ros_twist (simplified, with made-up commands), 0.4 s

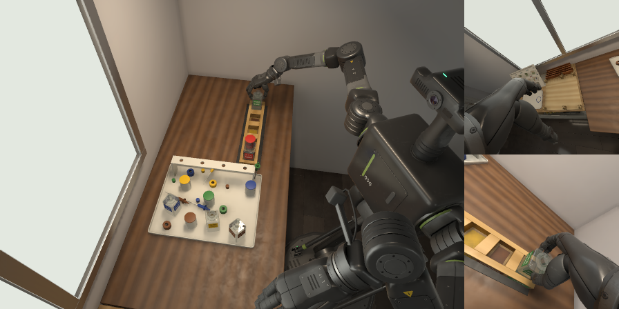R 162 -763 104, 0 -1 -100, 90 -43 0, 45, tips 16 16 124, 24 76 125, 6 76 125, -10 42 56, -22 42 51. L 477 234 561, 0 0 -100, -100 0 0, 96, tips 15 12 123, 21 -106 124, 4 -106 125, -13 -107 122, -28 -104 102. Base. Camera 618 339 1154, -17 -59 -79, -96 28 0

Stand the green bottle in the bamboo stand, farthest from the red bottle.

right_twist: {linear: {x: 0.000, y: 0.000, z: -0.022}, angular: {x: 0.00, y: 0.00, z: 0.00}}
right_gripper: {position: 0.030}
right_thumb: {thumb_x: 0.000, thumb_y: 0.000, thumb_z: 0.000}
right_index: {index_x: 0.000, index_y: 0.000, index_z: 0.000}
right_middle: {middle_x: 0.000, middle_y: 0.000, middle_z: 0.000}
right_ring: {ring_x: 0.000, ring_y: 0.000, ring_z: 0.000}
right_little: {little_x: 0.000, little_y: 0.000, little_z: 0.000}
left_twist: {linear: {x: 0.000, y: 0.000, z: 0.000}, angular: {x: 0.00, y: 0.00, z: 0.00}}
left_gripper: {position: 0.096}
left_thumb: {thumb_x: 0.000, thumb_y: 0.000, thumb_z: 0.000}
left_index: {index_x: 0.000, index_y: 0.000, index_z: 0.000}
left_middle: {middle_x: 0.000, middle_y: 0.000, middle_z: 0.000}
left_ring: {ring_x: 0.000, ring_y: 0.000, ring_z: 0.000}
left_little: {little_x: 0.000, little_y: 0.000, little_z: 0.000}
cmd_vel: {linear: {x: 0.000, y: 0.000}, angular: {z: 0.000}}
